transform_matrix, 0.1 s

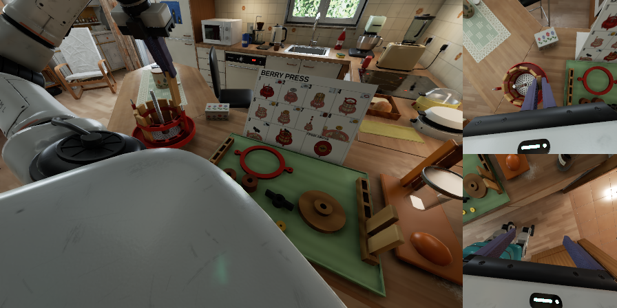R 330 -280 347, 0 0 -100, 0 -100 0, 128. L 238 637 305, 26 26 -93, 69 -72 0, 11. Base. Head 58 44. Camera 114 69 470, 38 61 -69, 85 -53 0
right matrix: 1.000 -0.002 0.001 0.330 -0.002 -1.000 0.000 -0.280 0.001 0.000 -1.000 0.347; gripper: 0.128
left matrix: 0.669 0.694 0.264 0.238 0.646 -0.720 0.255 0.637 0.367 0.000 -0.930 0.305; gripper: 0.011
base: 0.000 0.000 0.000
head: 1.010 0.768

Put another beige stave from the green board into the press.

left matrix: 0.664 0.701 0.262 0.229 0.651 -0.714 0.258 0.649 0.367 0.000 -0.930 0.293; gripper: 0.000
head: 1.008 0.768
